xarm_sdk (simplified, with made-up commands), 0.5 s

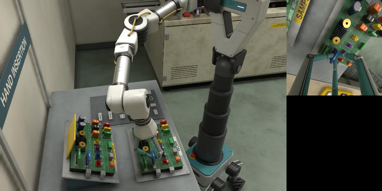R 581 76 67, -16 11 -98, -84 50 20, 1, tips 0 -6 197, 4 7 195, -4 7 195. Base. Camera 1062 547 892, -53 -58 -61, -74 68 -1
arm.set_servo_cartesian([581.5, 75.8, 67.2, 168.6, 0.6, -121.1])
arm.set_gripper_position(7)
arm.move_thumb(0.0, -5.7, 197.5)
arm.move_index(3.9, 6.8, 195.1)
arm.move_middle(-4.2, 6.6, 195.0)
base.move(0.0, 0.0, 0.0)

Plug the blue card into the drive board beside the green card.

arm.set_servo_cartesian([582.4, 78.7, 58.9, 168.5, -2.9, -121.1])
arm.set_gripper_position(100)
arm.move_thumb(0.0, 17.3, 187.7)
arm.move_index(-12.0, -12.2, 185.3)
arm.move_middle(11.9, -12.1, 185.0)
base.move(-0.2, 0.0, 0.0)
